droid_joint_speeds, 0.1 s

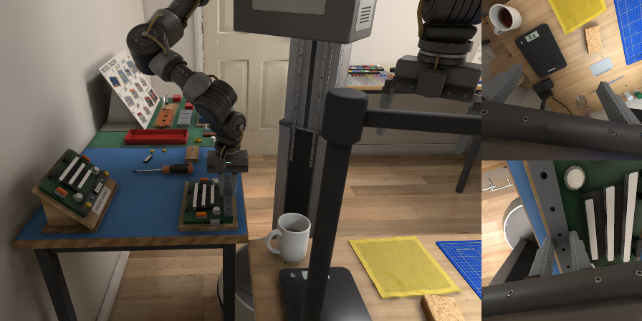R joints 58 3 -112 89 -66 -32 -44, 340 -35 49, 0 0 -100, 63 -78 0, 23. L joints -42 132 17 127 -46 6 152, 398 412 363, 0 0 -100, 0 100 0, 110. Torso joints 927. Camera 998 479 590, -72 -51 -47, -59 81 2

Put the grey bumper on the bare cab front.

[-0.05, 0.00, -0.03, -0.07, 0.08, -0.02, -0.09, 1.00, 0.00, 0.00, 0.00, 0.00, 0.00, 0.00, 0.01, 0.00, 0.000]
